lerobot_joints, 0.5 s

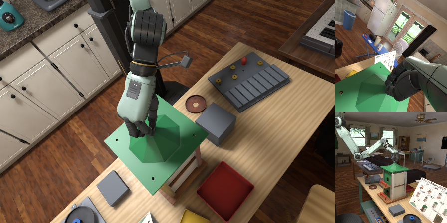R joints 39 23 105 -26 -93 32, 504 -444 416, 3 -9 -100, 16 -98 10, 2, tips 20 44 148, 31 64 150, 8 66 149, -14 51 68. Torso joints 826. Base. Camera 770 -559 915, -43 31 -85, 78 60 -18
{"j1.pos": 38.9, "j2.pos": 23.1, "j3.pos": 105.2, "j4.pos": -26.2, "j5.pos": -93.2, "j6.pos": 32.0, "grip.pos": 1, "thumb_x.pos": 19.7, "thumb_y.pos": 44.2, "thumb_z.pos": 148.3, "index_x.pos": 30.9, "index_y.pos": 63.6, "index_z.pos": 150.0, "middle_x.pos": 7.7, "middle_y.pos": 66.4, "middle_z.pos": 149.4, "ring_x.pos": -13.5, "ring_y.pos": 51.5, "ring_z.pos": 67.7, "t1.pos": 825.8, "forward.pos": 0.0, "left.pos": 0.0, "turn_left.pos": 0.0}

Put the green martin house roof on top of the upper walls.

{"j1.pos": 39.3, "j2.pos": 21.5, "j3.pos": 105.3, "j4.pos": -25.3, "j5.pos": -90.3, "j6.pos": 32.0, "grip.pos": 0, "thumb_x.pos": 21.6, "thumb_y.pos": 58.9, "thumb_z.pos": 143.3, "index_x.pos": 29.0, "index_y.pos": 56.3, "index_z.pos": 147.4, "middle_x.pos": 7.2, "middle_y.pos": 59.5, "middle_z.pos": 146.2, "ring_x.pos": -13.5, "ring_y.pos": 50.9, "ring_z.pos": 67.9, "t1.pos": 825.9, "forward.pos": 0.0, "left.pos": 0.0, "turn_left.pos": 0.0}
